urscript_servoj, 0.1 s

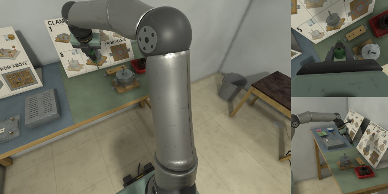R joints 22 23 40 85 -34 55 -128, 656 38 178, 45 -12 -88, -41 -91 -9, 31. Torso joints 329. Base. Camera 2 111 540, 59 -33 -74, -48 -88 0
servoj([0.3862, 0.4073, 0.7052, 1.4774, -0.5885, 0.9675, -2.2266])
rq_move(183)
set_torso([0.329])
set_base([0.000, 0.000, 0.0000])

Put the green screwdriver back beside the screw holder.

servoj([0.2783, 0.2822, 0.5949, 1.7780, -0.8697, 0.6992, -1.9194])
rq_move(195)
set_base([0.000, 0.000, 0.0001])
